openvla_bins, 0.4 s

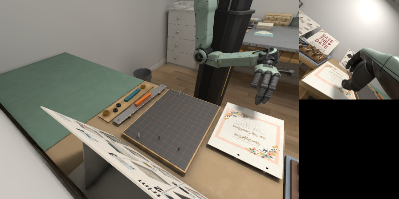R 437 -1 587, -38 93 1, -44 -17 -88, 38, tips 20 23 149, 30 81 150, 8 80 150, -13 48 80. Base. Camera 476, -4 -78 -62

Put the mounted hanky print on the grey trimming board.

146 131 161 83 110 154 60 128 129 128 129 128 128 128 126 128 128 129 128 128 128 128
